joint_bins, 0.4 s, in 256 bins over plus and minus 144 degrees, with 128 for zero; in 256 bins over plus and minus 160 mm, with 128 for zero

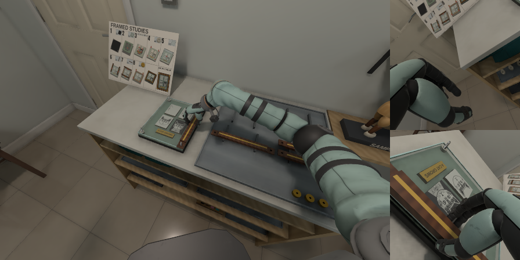R joints 59 43 -46 87 94 -71 6, 566 -104 44, 0 1 -100, 53 85 1, 27, tips 13 19 105, 20 58 106, 5 58 105. L joints 23 122 -31 112 130 -34 1, 436 443 177, 0 0 -100, -97 25 0, 11, tips 13 -23 104, 13 -56 105, 6 -36 62. Torso joints 241. Base. Head -12 42. Camera 140 -15 513, 63 -15 -76, -20 -98 3

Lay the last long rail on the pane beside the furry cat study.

130 129 128 130 128 127 132 118 128 124 128 128 133 128 128 131 128 128 128 128 128 128 128 128 32 128 128 128 128 128 128 128 128 128 128 128 128 128 128 128
